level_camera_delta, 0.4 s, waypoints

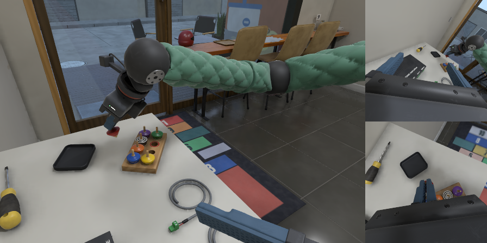R -177 290 486, -53 81 24, 33 -6 94, 5. L -5 184 80, -81 18 56, 53 -19 82, 110. Camera 402, 1 50 86, 100 -1 0

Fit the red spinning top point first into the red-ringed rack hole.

R561499502506514528495 L500500500500500500500
